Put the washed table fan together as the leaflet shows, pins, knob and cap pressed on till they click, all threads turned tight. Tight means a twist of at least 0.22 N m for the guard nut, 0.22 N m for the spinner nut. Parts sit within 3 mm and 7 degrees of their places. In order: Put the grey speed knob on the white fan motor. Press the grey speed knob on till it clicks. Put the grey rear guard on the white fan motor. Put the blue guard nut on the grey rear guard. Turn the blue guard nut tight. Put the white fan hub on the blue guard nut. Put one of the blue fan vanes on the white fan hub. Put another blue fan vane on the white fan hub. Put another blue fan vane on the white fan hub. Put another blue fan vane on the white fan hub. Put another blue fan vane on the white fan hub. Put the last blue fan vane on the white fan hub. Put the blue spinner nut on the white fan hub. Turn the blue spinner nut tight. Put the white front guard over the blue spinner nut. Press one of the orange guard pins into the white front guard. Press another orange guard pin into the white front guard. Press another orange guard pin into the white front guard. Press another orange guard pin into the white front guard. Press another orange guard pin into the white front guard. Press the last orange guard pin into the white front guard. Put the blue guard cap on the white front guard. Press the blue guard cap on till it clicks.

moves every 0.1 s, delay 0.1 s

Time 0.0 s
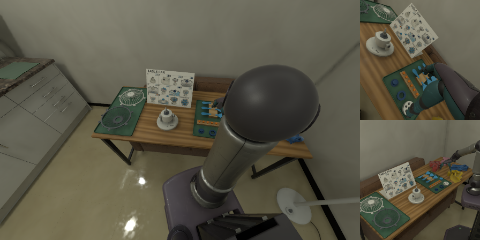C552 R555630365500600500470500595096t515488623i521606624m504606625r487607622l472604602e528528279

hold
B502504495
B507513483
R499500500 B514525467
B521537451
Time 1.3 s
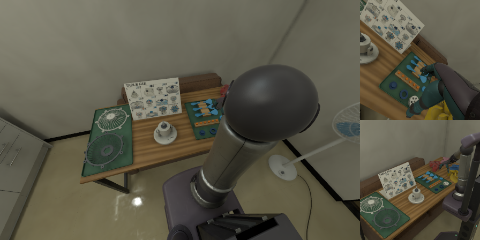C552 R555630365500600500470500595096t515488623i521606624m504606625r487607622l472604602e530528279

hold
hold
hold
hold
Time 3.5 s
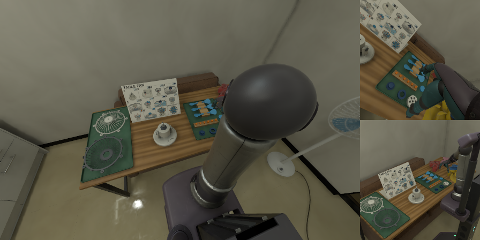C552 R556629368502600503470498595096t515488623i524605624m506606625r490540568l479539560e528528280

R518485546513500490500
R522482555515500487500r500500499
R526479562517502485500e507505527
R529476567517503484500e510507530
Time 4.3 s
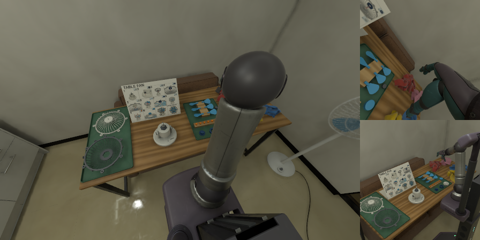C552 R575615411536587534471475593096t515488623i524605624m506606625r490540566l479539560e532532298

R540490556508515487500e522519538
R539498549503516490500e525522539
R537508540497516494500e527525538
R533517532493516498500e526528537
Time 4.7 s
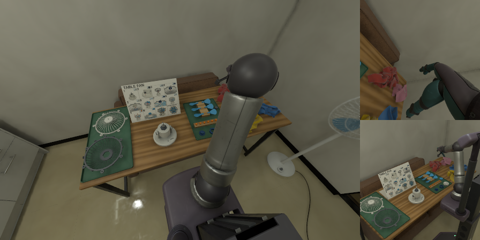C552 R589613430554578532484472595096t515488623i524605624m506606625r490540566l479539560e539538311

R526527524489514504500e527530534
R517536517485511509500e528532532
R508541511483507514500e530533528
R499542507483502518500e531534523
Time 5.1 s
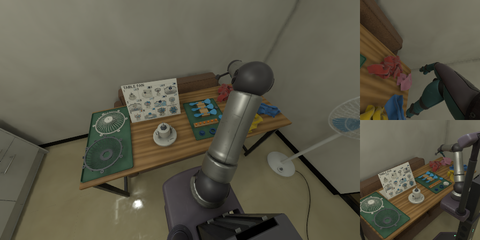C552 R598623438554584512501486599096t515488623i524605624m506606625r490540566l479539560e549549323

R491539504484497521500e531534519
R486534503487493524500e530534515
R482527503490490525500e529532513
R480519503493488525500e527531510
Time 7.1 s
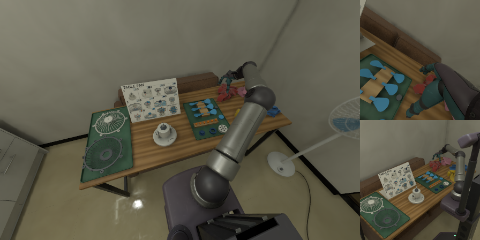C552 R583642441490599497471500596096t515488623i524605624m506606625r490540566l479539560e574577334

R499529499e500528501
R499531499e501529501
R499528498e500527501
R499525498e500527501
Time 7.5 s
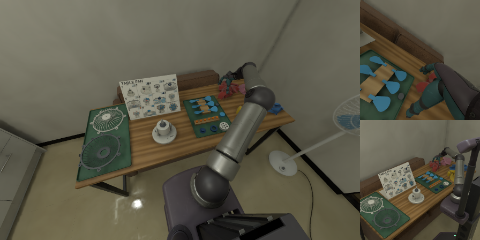C552 R583643441490599497471500596096t515488623i524605624m506606625r490540566l479539560e574576334

R499525499e500528501
R499525499e500528501
R500525499e500527501
R500520498e499525501
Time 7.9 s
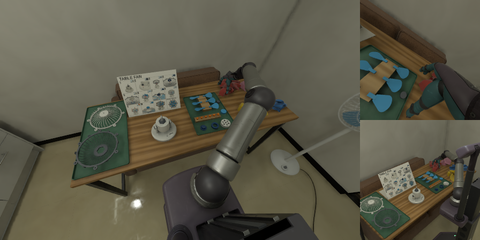C552 R583643441490599497471500596096t515488623i524605624m506606625r490540566l479539560e574576334

R499513499e498520500
R499505499
hold
hold
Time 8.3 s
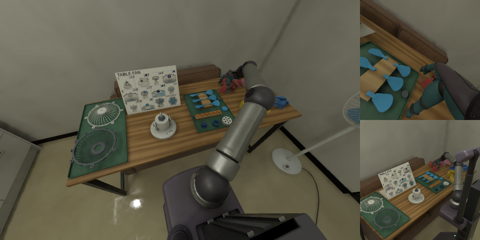C552 R583641441490599497471500596096t515488623i524605624m506606625r490540566l479539560e573576334

hold
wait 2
R499509498t500511501i500485501m500488500
R499520498
R499532498t500513501i500487500m500488500
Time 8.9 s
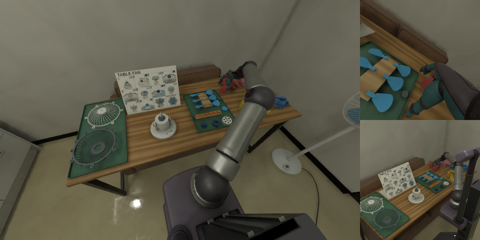C552 R583642441490599497471500596096t515490624i524602625m506604625r490540566l479539560e574576334

R499537498t500512500i500490500m500488500
R499535498t500513500i500488500m500488500
R499529498t500512500i500488500m500488500
R499517498t500511500i500489500m500488500
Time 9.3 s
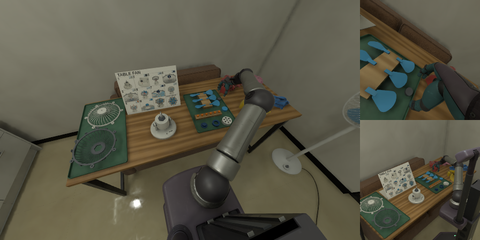C552 R583654441490599497471500596063t515507624i524584626m506587625r490540566l479539560e575581335

Rt500510500i500495500m500489500
Rt500508500i500496500m500495500
R500499499t500503500m500497500
Rt500499500
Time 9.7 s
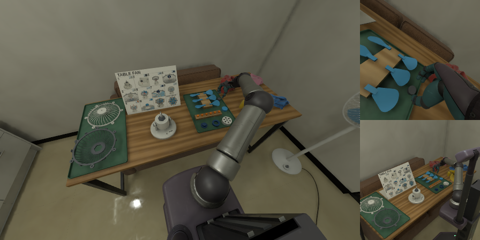C552 R583659441490599497471500596039t515519624i524574626m506574625r490540566l479539560e576582335

R500500499t501508498i499494499m500494498r500500499l500500499
R499508500t500506499i500497499m500497499r499500500
R499516500t500501500i500501500m500501500l501500500
R499523500m500503501r500500501
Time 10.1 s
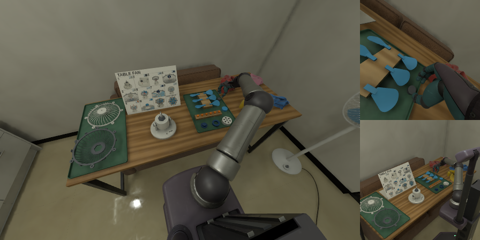C552 R583660441490599497471500596029t516525623i523569625m506570624r490540565l478539559e576584336

R499525500
R499523500
R499517499t500499500
R499510499
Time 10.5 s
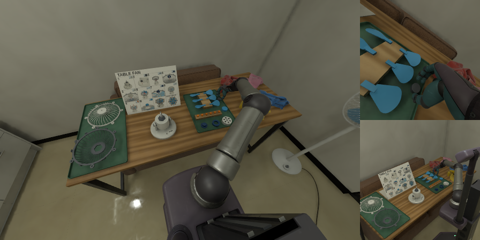C552 R583668441490599497471500596035t515522624i524572625m506572625r490540566l479539560e577587337

hold
hold
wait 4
R499498498
hold
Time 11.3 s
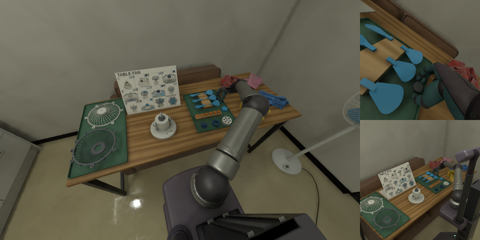C552 R583671441490599497471500596036t515522624i524572625m506572625r490540566l479539560e577589337

hold
hold
Rt500504500i500495500m500495500
hold
Rt500504500i500495500m500495500
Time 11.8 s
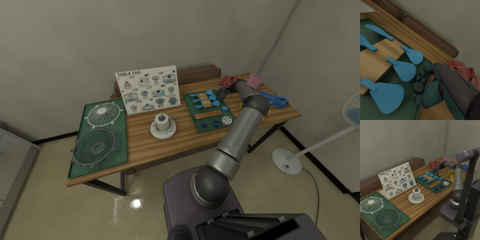C552 R582671441490599497471500596034t515522624i524571625m506572625r490540566l479539560e577589337

Rt500504500i500495500m500495500
Ri500495500m500495500
Rt500503500i500495500m500495500
Rt500501500i500499500m500499500
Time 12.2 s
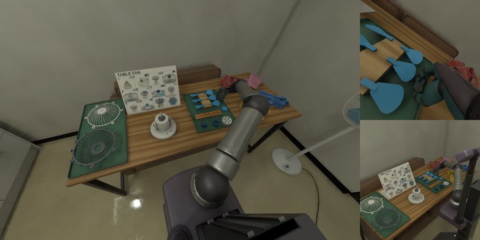C552 R582671441490599497471500596024t515526624i524565626m506565625r490540566l479539560e577589337

Rt500506499i499498499m500499499r500500499l500500499
Rt501511497i499497498m500497498r500500497l500500497
Rt501512497i499495498m500496498
Rt501512497i499494499m500494498r500500497l501500497
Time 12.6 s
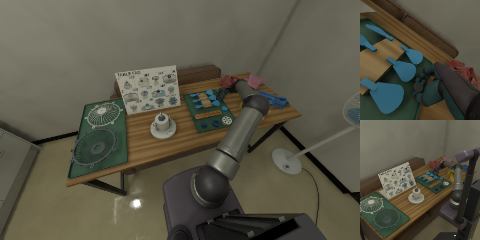C552 R582671441490599497471500596022t515528624i524564625m506564625r490540564l479539558e577589337

Rr500500497l501501497
R500497498r500500497
R500487496r500500497l500500498
R499475492500502500500r500500497l500500498
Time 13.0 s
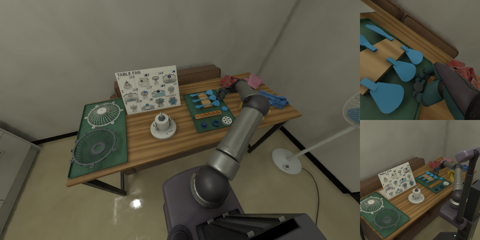C552 R582670441490599497471500596021t515528624i523564626m506564625r490540560l479540554e577588337

R495461483500508500500
R488455471500516500500
R478456459500525500500r500501498l500501499
R469464451499532500500
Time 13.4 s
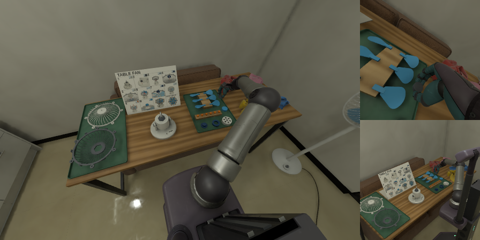C552 R580657435490599498483500599021t515528624i523564626m506564625r491540558l479540553e576575331

R461474447499536500500
R456482446499537500500m500495498r499501499l500501499
R456488450500534499500e414451478
R458492455500529499500e419466481
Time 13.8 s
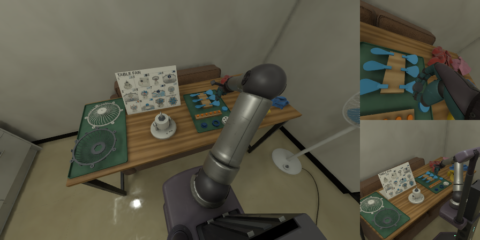C552 R567649417490599502526500597021t515528624i523564626m506564625r490541557l478541552e556548320

R460496460500525500500r500502499l500501499e425478483
R460499462499522500500e428486483
R460500462499521500500e432491482
R457502462499520499500e436494479
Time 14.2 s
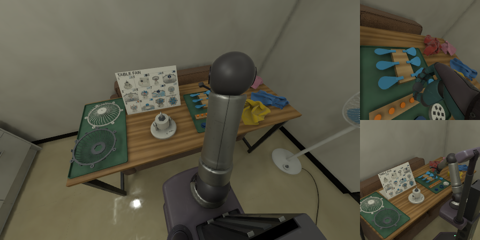C552 R553647403491599506554500584021t515528624i523564626m506564625r490543556l478542551e529538313

R454503460499520499500e441496475
R451505458499520499500e448498471
R448507456500519499500e452500468
R446509455500517499500e457502467
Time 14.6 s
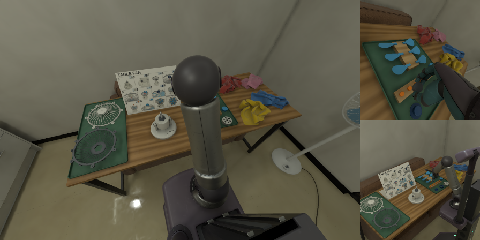C552 R537649389492599508573500569021t515528624i523564626m506564625r490543556l478542551e508536304

R444510456499515499500e462503468
R443510457499514500500
R442511458499512500500
R442512458499510500500
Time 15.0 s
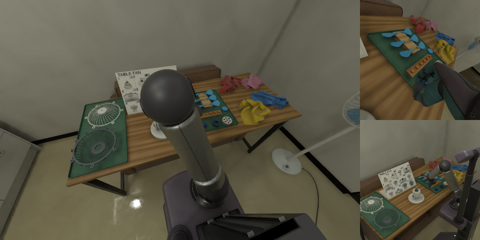C552 R517652374494599509584500554021t515528624i523564626m506564625r490543556l478542551e495537293

R441513460500507500500
R440513463500506500500
R439513466
R443512472499503500500
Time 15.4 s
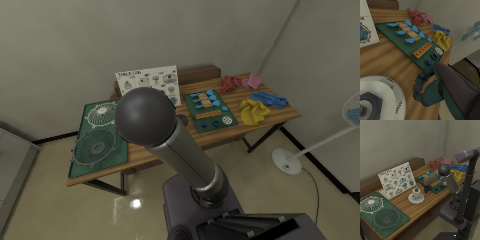C552 R496656361495599510589500546021t515528624i523564626m506564625r490543556l478542551e486539283

R452509480
R464506489
R480502495
hold
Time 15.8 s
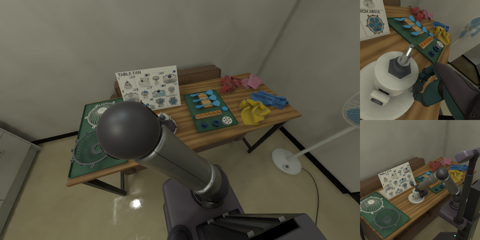C552 R480660354496599509590500544021t515528624i523564626m506564625r490543556l478542551e479543279

hold
hold
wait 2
R503500500
hold
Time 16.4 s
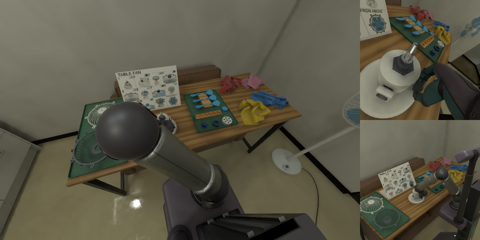C552 R479660354495599509590500544021t515528624i523564626m506564625r490543556l478542551e479543279

hold
hold
hold
R501501500
R500503500
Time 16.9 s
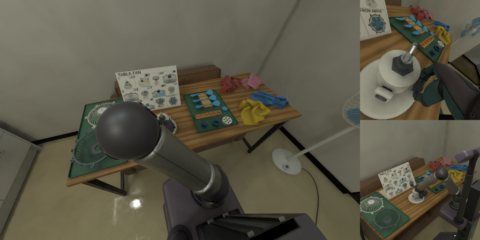C552 R479660354495599509590500544021t515528624i523564626m506564625r490543556l478542551e478543279

R499505500
R499506500
R500506500
R500506500
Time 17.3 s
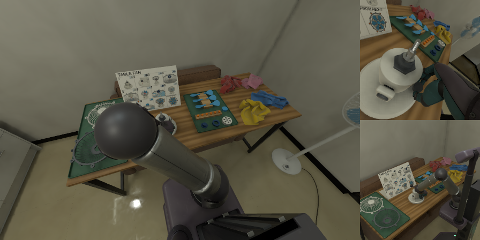C552 R479662354496599509590500544021t515528624i523564626m506564625r490543556l478542551e477544280

R501505499
R501505499
R501505499
R501504499
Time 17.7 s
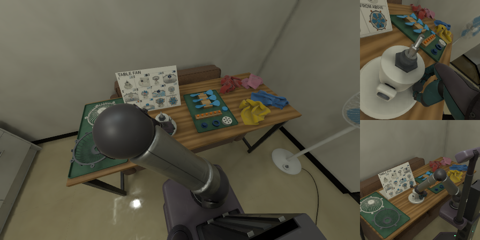C552 R479664354495599509590500544021t515528624i523564626m506564625r490543556l478542551e475545280

hold
hold
hold
Rt500507499i500496499m500497500
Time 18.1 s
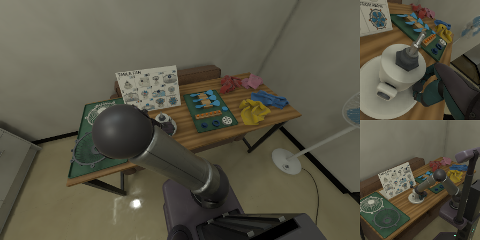C552 R479665354495599509590500544021t515528624i523564626m506564625r490543556l478542551e475546280

Rt500502500i500499500m500499500
R501498499t500499500i500502500m500501500
R501496499t500497500i499504500m500503500
R500488499t500494500i499508500m500507500r500500501l500500501
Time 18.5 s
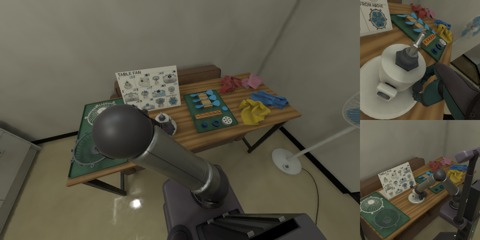C552 R479664354495599509590500544024t515526624i524566626m506565626r490543556l478542551e475546280

R498481497t500493500i500507500m500508500r500498504l500498504e515488495
R492482489t500497500m500505500r500499503l501497504
R487491483i501501500r500498506l501499503
R488502484r500499505l501498503
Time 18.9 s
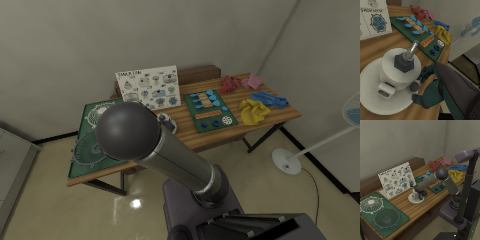C552 R477659352495599509590500544037t515521624i523573626m506573626r490542559l478540554e479543279

R494509491r500500504l501498503
R499512497r500500502
R501512499r500500502l500500502
R501511499r500500502
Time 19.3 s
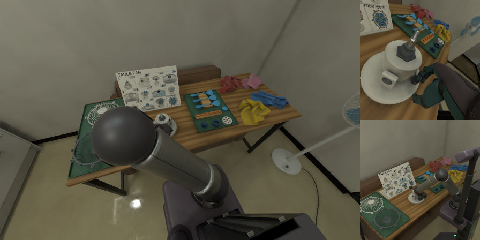C552 R474662349496599509590500544036t515521624i524572626m506573626r490541564l479538557e477544277

R500513499r500500502
R500513499l500501501
hold
hold
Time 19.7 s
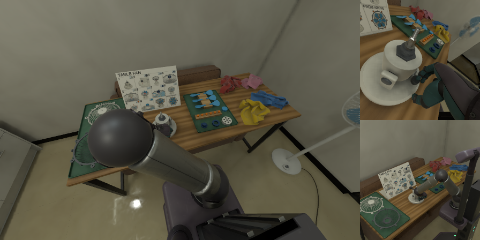C552 R474663350497599511590498544036t515521624i524571625m506573626r490540566l478539559e475545277

R499499499t500503500i499498501m500497500
R496486498497498503500t500505499i499500500m500497499r500500499
R481477491495491506500t501509499i499497500m500495499r500500497l501500498
R465472484492483510500t501512497i499495499m500494498
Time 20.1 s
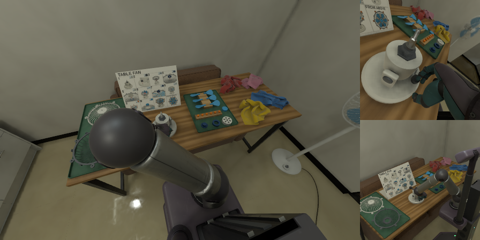C552 R473660349496599509589500545031t515525624i523571625m506570625r490540566l478539559e477544276

R450477477489475513500r500500497l501500497
R443484474487471513500t499494501i501500501m500502501r500500502l500500502
R440489474485469513500i501502501r500500502l500500502
R439492474484469512500t499491502
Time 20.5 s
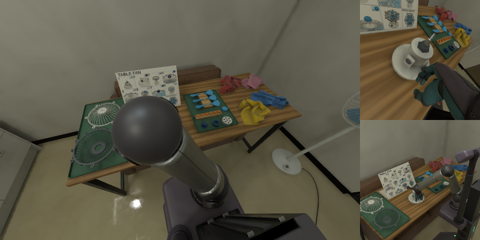C552 R455653341481598493571518568022t515530623i523568625m506567625r490540564l479539558e489537275

R438494474483469511500r500500501l500500501
R438495474482469509500
R437497474481469507500
R436498474481469506500
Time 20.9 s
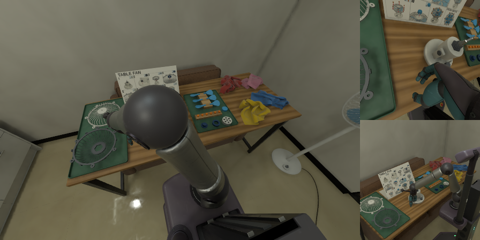C552 R433651330478591465538541583030t515524624i524569626m506569625r490540566l479539559e491536281

R436499474481469504500
R435499473481470502500
R435500473481471500500
R435501472481472499500
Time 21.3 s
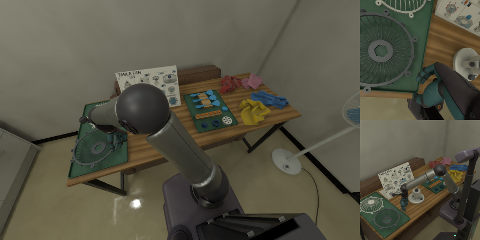C552 R410650320493579440506561579030t515524624i524569626m506569625r490540566l479539559e483543291

R436502473483473498500
R439502474485476497500
R449503477489482497500
R461502482492488498500
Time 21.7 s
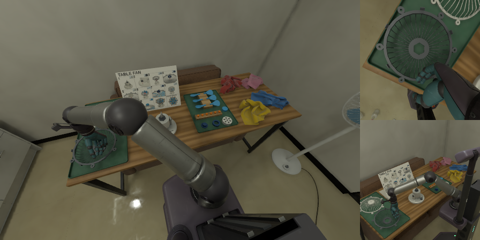C552 R389650310518566427485576564030t515524624i524569626m506569625r490540566l479539559e466560300

R478500489
hold
R499499498
hold
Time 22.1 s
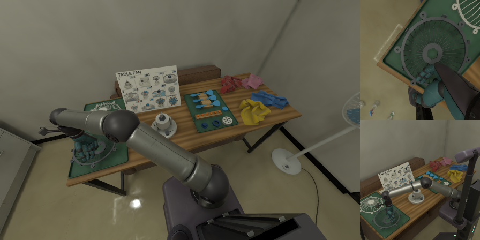C552 R381651307525561425481579559030t515524624i524569626m506569625r490540566l479539559e458573302

hold
R501510500
R501521500
R502529498
R503528496
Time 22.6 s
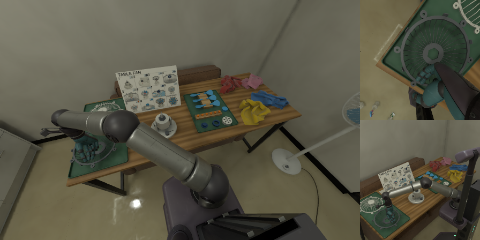C552 R381654307524561425481579559030t515524624i524569626m506569625r490540566l479539559e457574302

R504522492
R504515489
R504508491
hold
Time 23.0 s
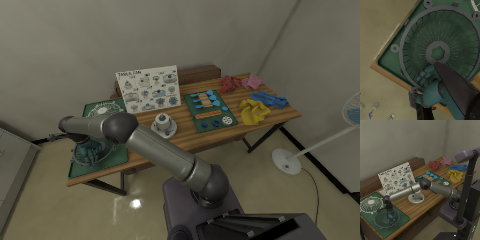C552 R382663304524561425482579558030t515524624i524569626m506569625r490540566l479539559e456576302

hold
R501499499
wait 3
Rt500505500i500494500m500495500
hold
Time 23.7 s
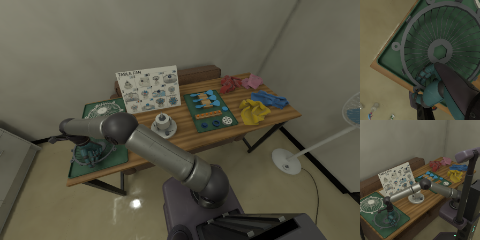C552 R382664303524561425482579559030t515524624i524569626m506569625r490540566l479539559e456575302

Ri500494500m500495500
Rt500504500i500494500m500495500
Rt500504500i500494500m500495500
Ri500494500m500494500
